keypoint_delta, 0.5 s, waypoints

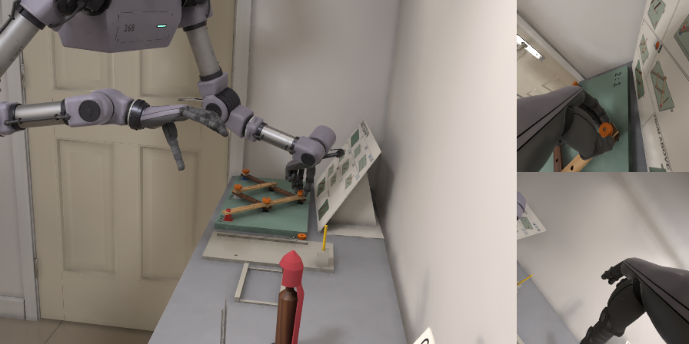R -101 344 1188, 65 71 -27, 75 -64 14, 96, tips 15 -12 123, 26 105 124, 5 106 125, -16 106 122, -40 102 103. L 178 627 1742, 0 100 -1, 43 0 -90, 23, tips 15 -28 124, 22 -66 125, 5 -66 126, -11 -40 66, -27 -37 59. Base. Camera 690, 2 31 95, 100 -6 0

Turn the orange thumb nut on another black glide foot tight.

R499500500i500500500m500500500r500500500 L498500500468501520532501479t503471489i499519494m500515493r500500495l500500497 B500500500
